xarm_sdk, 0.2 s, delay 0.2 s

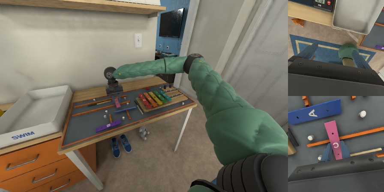R 741 -79 789, -13 0 -99, 1 100 0, 27. L 590 485 1071, 0 0 -100, 0 -100 0, 110. Base. Head -24 34. Camera 141 -33 1226, 76 -34 -56, -40 -92 1
right.set_servo_cartesian([740.5, -78.8, 789.2, -179.9, -7.6, 179.3])
right.set_gripper_position(209)
left.set_servo_cartesian([590.1, 485.1, 1070.5, 179.9, 0.1, 0.0])
left.set_gripper_position(850)
base.move(0.0, 0.0, 0.0)
head.move(-23.7, 33.8)

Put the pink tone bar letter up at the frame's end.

right.set_servo_cartesian([740.7, -78.9, 801.9, -179.9, -7.6, 179.3])
right.set_gripper_position(0)
left.set_servo_cartesian([590.4, 485.0, 1070.4, 180.0, 0.1, 0.0])
